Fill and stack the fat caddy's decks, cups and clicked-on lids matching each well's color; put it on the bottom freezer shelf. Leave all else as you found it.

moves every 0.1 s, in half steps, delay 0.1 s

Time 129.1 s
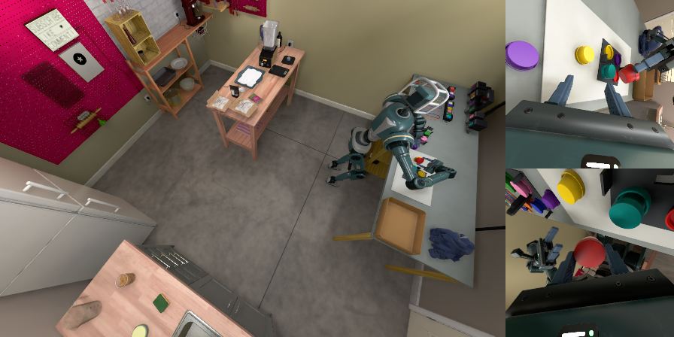C565 R847839414485561578450563441054e785803352 L860843455513567427450441437059e865818569

R484512469464496491500 L530520520539500506500
R483514467464498491500 L531520521539500509500
R483512467467498491500 L532520520538500508500
R483512467467498491500 L532518520538500508500
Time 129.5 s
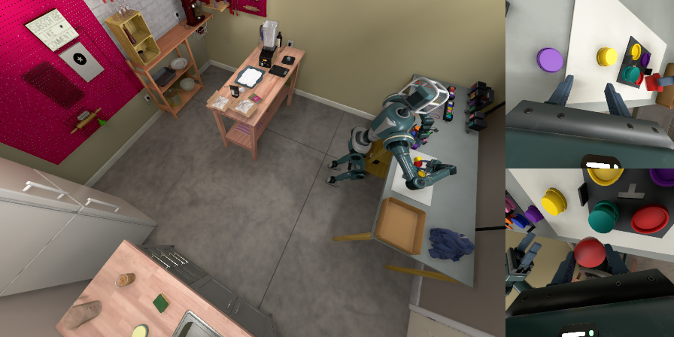C565 R843842408488580558455548425054e781799351 L866847460509585449453458422059e871810562

R483512467465498493500 L531518521539500506500
R482510466464498491500 L529518522539500506500
R484510466465498490500 L531518521539500506500
R484508466467498491500 L531516521536498506500
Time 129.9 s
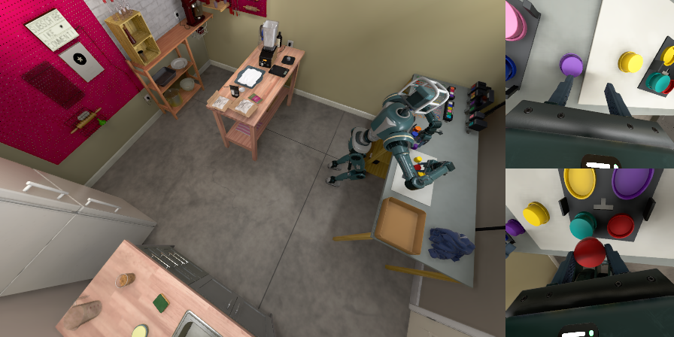C565 R840844401492593535458529414054e777796350 L873851464504597475454480413059e875805554

R483510467465498493500 L530514520534498506500
R483508467465496493500 L525512518531500506500
R484506466467498491500 L515506511519500505500
R487506472471498493500
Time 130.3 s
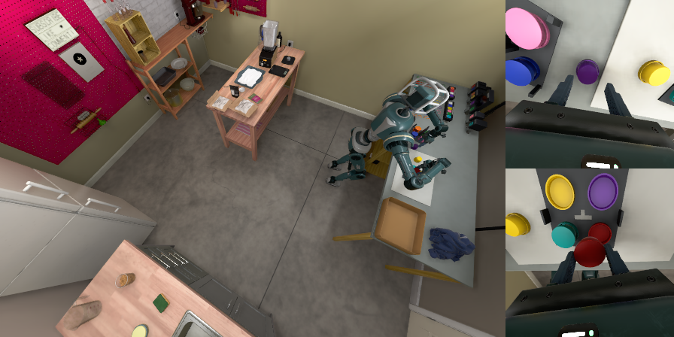C565 R836846393497599511461509408054e774794349 L879854468500600499455499411059e877802545

R491504484483498496500 L501500502502500499500
hold
hold
hold
